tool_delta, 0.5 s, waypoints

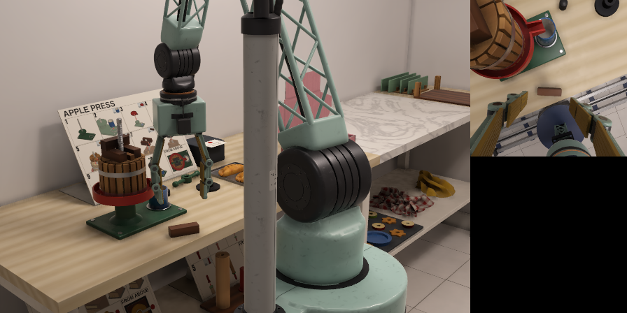R -141 563 1433, 0 100 -1, 96 0 29, 100. Base. Camera 683, 0 31 95, 100 1 0

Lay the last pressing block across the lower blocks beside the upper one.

R499503586499501490500 B500500500
